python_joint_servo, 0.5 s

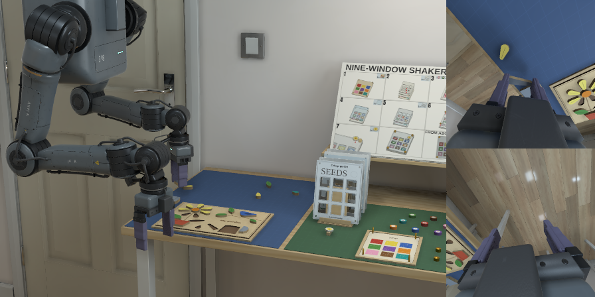R joints -22 -4 8 122 -3 -100 13, 300 -280 64, 0 0 -100, -34 -94 0, 94. L joints -37 13 -16 130 24 -91 34, 208 223 49, 0 0 -100, 62 -79 0, 47. Torso joints 547. Base. Camera 835 -1777 720, -23 94 -26, 97 23 0
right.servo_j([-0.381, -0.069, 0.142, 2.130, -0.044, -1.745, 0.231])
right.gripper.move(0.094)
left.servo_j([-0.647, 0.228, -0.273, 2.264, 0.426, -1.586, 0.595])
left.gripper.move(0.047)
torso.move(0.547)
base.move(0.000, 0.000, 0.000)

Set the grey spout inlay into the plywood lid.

left.servo_j([-0.572, 0.203, -0.294, 2.235, 0.117, -1.630, 0.017])
left.gripper.move(0.037)
